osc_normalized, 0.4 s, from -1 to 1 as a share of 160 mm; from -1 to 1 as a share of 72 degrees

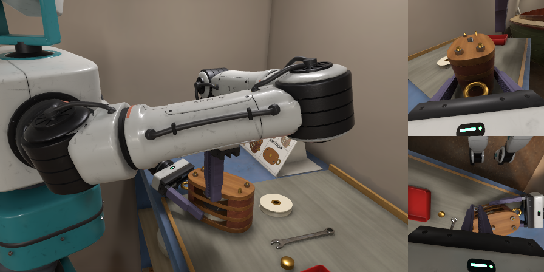R 374 -144 136, 0 -1 -100, 16 99 -1, 12. L 438 -59 33, 25 -92 -31, -96 -27 0, 98. Base. Camera -59 -652 552, 58 72 -38, 79 -62 1

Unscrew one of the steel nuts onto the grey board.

[-0.039, 0.005, -0.425, 0.002, -0.002, -0.555, 1.00, 0.000, 0.000, 0.000, 0.000, 0.000, 0.000, -0.38, 0.000, 0.000, 0.000]
